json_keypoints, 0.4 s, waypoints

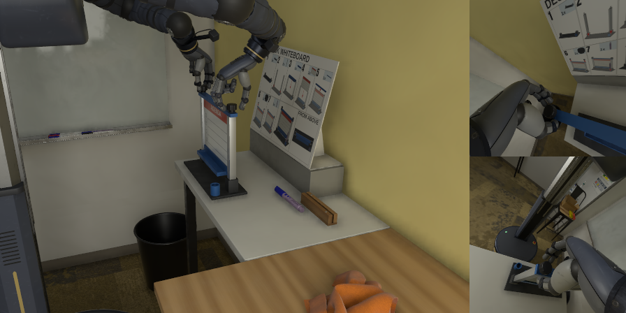R 480 -93 266, 0 1 -100, -96 29 1, 35, tips 16 22 125, 23 72 126, 6 72 125, -10 40 66, -21 39 60. L 488 163 267, 0 0 -100, -74 -67 0, 35, tips 15 -22 124, 24 -72 125, 7 -72 125, -10 -40 66, -22 -39 59. Camera 18 -1165 571, 37 85 -36, 92 -40 0
{"right": {"points": [480.1, -94.1, 385.7, 506.2, -100.7, 265.5, 453.4, -84.6, 265.8], "thumb": [15.5, 21.5, 124.5], "index": [23.3, 71.8, 125.6], "middle": [6.4, 71.6, 125.0], "ring": [-9.9, 40.3, 66.2], "little": [-21.4, 38.6, 59.7]}, "left": {"points": [488.3, 162.3, 387.0, 468.0, 144.0, 266.9, 508.9, 181.2, 267.0], "thumb": [15.2, -21.6, 124.3], "index": [23.8, -71.8, 125.3], "middle": [6.8, -71.9, 125.5], "ring": [-9.9, -40.0, 65.7], "little": [-21.6, -39.4, 59.2]}}

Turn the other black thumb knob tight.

{"right": {"points": [479.9, -92.8, 386.5, 507.4, -96.5, 266.5, 452.7, -88.9, 266.5], "thumb": [15.5, 20.8, 124.5], "index": [23.4, 72.4, 125.6], "little": [-21.1, 38.5, 59.8]}, "left": {"points": [487.6, 162.3, 387.0, 466.4, 144.3, 267.0, 507.6, 181.7, 267.0], "thumb": [14.5, -21.2, 124.3], "middle": [6.8, -72.0, 125.5], "ring": [-9.9, -39.9, 65.7], "little": [-21.7, -39.5, 59.1]}}
